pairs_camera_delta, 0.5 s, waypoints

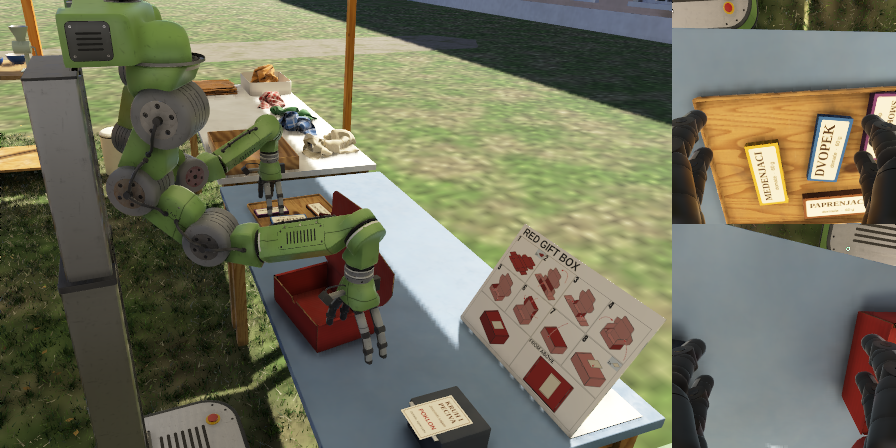R 41 241 1143, -3 90 44, -54 -39 75, 126, tips 18 -74 146, 18 74 147, -18 74 146, -18 -74 147. L -217 -70 1751, -3 89 45, -32 -44 84, 126, tips 18 74 147, 18 -74 146, -18 -74 147, -18 74 147. Base. Camera 848, 3 -89 -45

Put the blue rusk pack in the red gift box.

R: position x=+0 y=-1 z=+2 thumb thumb_x=+0 thumb_y=+0 thumb_z=+0 index index_x=+0 index_y=-1 index_z=+0 middle middle_x=+0 middle_y=+0 middle_z=+0 ring ring_x=+0 ring_y=+0 ring_z=+0 | L: position x=+0 y=-1 z=+2 rotation rx=-0.1 ry=+0.0 rz=+0.0 thumb thumb_x=+0 thumb_y=+0 thumb_z=+0 index index_x=+0 index_y=-1 index_z=+0 middle middle_x=+0 middle_y=+0 middle_z=+0 ring ring_x=+0 ring_y=+0 ring_z=+0 | base forward=+43 left=+90 turn_left=-3.0
